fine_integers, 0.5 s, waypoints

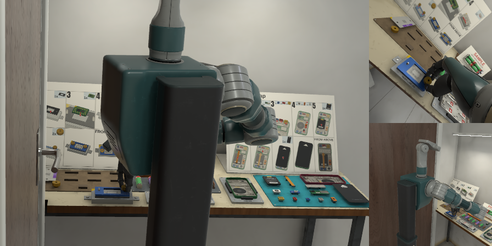R 492 -80 43, 3 -1 -100, 100 -2 3, 16, tips 13 30 124, 25 62 125, 5 59 125, -10 42 56, -22 42 51. Base. Camera -1098 444 768, 88 -39 -29, -38 -92 9
49178,-8019,4283,22268,21814,258,1589,1315,2962,12411,2486,6160,12536,481,5943,12486,-968,4223,5603,-2175,4196,5073,0,0,0

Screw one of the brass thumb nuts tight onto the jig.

49129,-7721,4216,17663,25815,274,2791,1296,2248,12428,2502,6892,12538,489,6797,12513,-959,4141,5796,-2175,4096,5176,-2,-6,1
